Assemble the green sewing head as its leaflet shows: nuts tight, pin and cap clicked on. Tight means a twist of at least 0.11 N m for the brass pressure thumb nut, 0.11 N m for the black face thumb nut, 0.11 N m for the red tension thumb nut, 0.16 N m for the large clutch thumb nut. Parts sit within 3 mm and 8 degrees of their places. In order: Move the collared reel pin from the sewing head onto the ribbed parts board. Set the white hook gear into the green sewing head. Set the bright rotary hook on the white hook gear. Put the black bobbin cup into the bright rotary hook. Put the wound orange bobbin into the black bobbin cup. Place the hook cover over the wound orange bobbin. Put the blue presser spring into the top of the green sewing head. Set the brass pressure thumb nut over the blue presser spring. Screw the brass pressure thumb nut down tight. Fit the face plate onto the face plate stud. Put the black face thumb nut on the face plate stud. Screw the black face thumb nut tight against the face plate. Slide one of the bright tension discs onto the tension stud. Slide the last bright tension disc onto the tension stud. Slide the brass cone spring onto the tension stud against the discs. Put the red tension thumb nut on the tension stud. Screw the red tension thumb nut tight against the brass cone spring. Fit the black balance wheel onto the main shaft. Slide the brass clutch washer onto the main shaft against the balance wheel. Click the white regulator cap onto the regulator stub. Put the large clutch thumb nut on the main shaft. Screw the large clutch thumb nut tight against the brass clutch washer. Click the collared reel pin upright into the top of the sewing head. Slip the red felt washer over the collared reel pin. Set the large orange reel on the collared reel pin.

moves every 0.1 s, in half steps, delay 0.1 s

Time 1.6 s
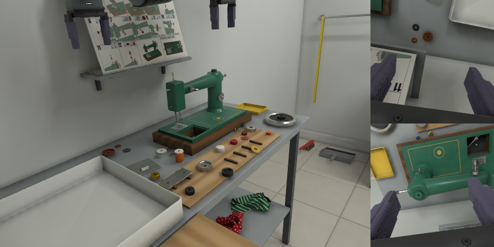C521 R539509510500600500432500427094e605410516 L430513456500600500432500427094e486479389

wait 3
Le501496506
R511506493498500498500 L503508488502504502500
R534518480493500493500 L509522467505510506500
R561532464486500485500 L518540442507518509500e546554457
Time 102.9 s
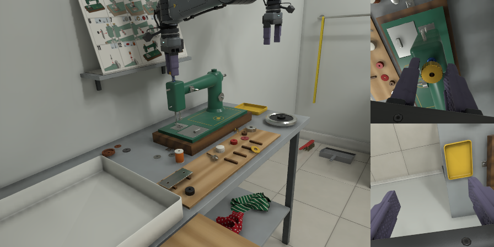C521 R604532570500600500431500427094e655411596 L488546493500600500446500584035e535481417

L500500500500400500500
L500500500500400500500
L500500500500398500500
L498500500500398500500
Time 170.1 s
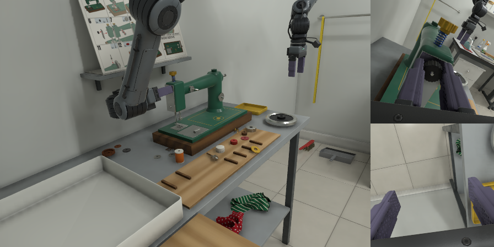C521 R632570561500600500431500427094e683448587 L483558486568500573573491432024e486493412

L502502500569500575500
L502502500571500575500
L502502500571500575500
L502502500564500569500e520520516
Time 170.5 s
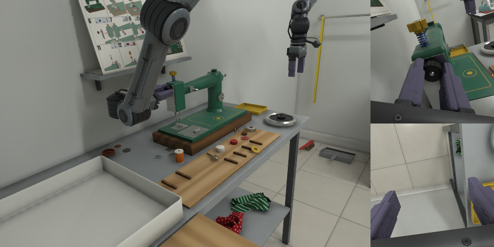C521 R632570561500600500431500427094e683448587 L483558486568500573556564448024e492500417

L502502500539500542500
L502502500514500515504
hold
hold
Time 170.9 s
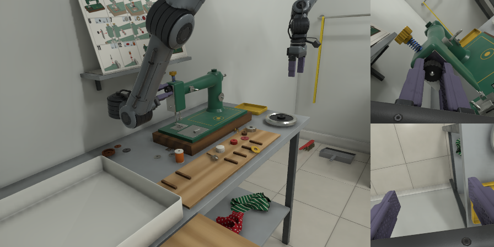C521 R632570561500600500431500427094e683448587 L483558486568500574542582461024e493501418

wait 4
L502502500500500500510
hold
hold
hold
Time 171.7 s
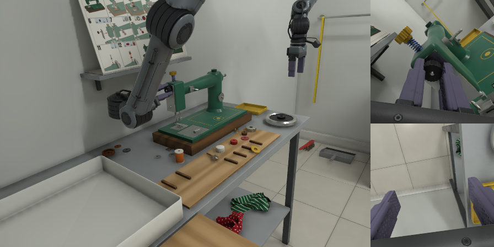C521 R632570561500600500431500427094e683448587 L483559486568500574542582461029e493501418

hold
hold
L498500500484500484500
L500500500454500453500
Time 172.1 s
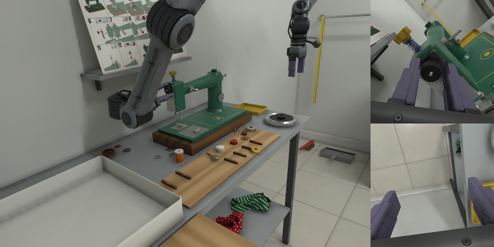C521 R632570561500600500431500427094e683448587 L483559486568500574547578457034e493501418

L500500498436500433500e474472481
L498500498432500427500
L498500498429500425500
L500500500429500425500
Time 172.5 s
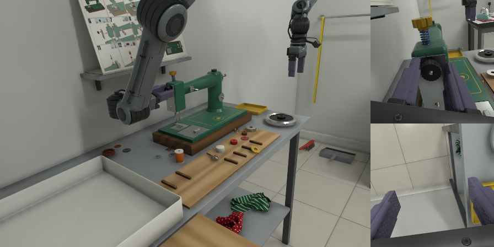C521 R632570561500600500431500427094e683448587 L483559486568500573573514432034e488495413

L500500500429500425500
L500500500432500427500
L500500500432500427500
L500500500430500427500
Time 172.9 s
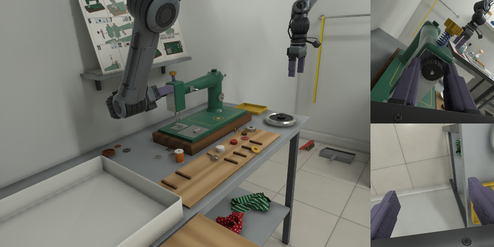C521 R632570561500600500431500427094e683448587 L483559486568500573558439446034e484489410

L498500500430500427500
L498500500432500427500
L500500500432500427500
L502500500432500427500
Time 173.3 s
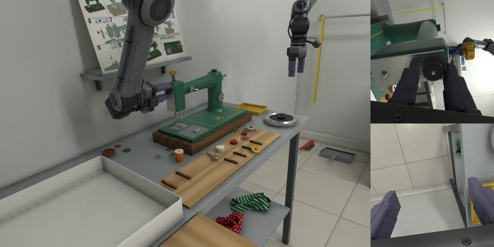C521 R632570561500600500431500427094e683448587 L483559486569500573510401491034e482486408

L500500500430500427500
L500500500429500425500
L498500500431500425500
L500500500432502427500
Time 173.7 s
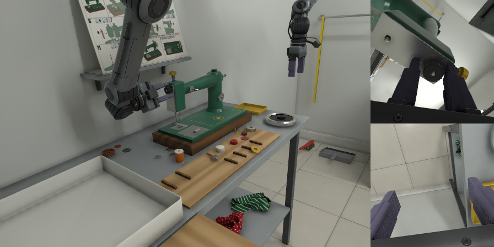C521 R632570561500600500431500427094e683448587 L483559486568499573455421541034e481485408

L500500500432502427500
L500500500430500427500
L500500500430500427500
L500500500432500427500
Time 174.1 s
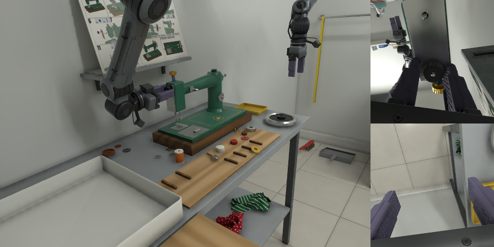C521 R632570561500600500431500427094e683448587 L483559486568500573428487568034e481485410

L500500502432500427500
L500500500431502425500
L500500500431500425500
L500500502432500427500
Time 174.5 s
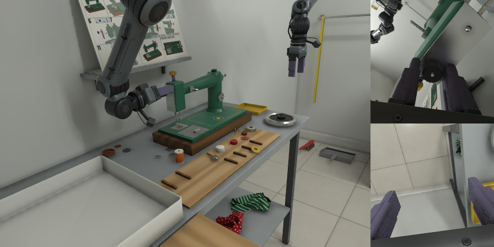C521 R632570561500600500431500427094e683448587 L483559486568499573442561554034e481487415

L500500500432502427500e497506543
L500500500431502425500
L500500502445500444500
L502500500475500475500
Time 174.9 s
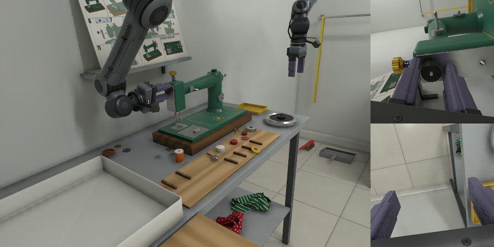C521 R632570561500600500431500427094e683448587 L483559486568500573485598514034e480488423

hold
hold
L500500500500500500494
hold
hold
